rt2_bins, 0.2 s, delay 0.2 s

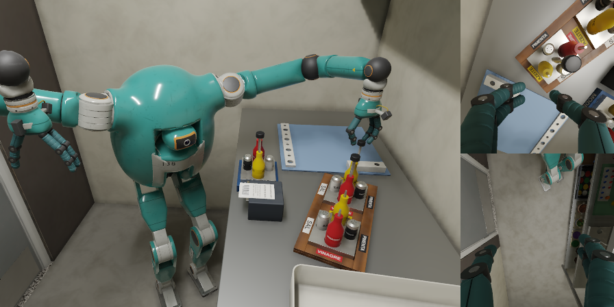R 270 -386 286, 0 0 -100, 50 87 0, 126, tips 0 -75 146, 12 74 147, -12 74 147. L 459 526 204, 1 1 -100, -14 -99 -1, 38, tips 0 28 145, 12 -27 147, -12 -27 147. Base. Camera 1045 -288 707, -75 41 -53, 48 88 0

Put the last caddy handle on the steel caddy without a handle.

0 128 128 128 128 128 128 0 128 128 128 128 128 128 128 128 128 112 154 122 127 127 179 178 128 128 128 128 128 128 128 128 128 128 128 128
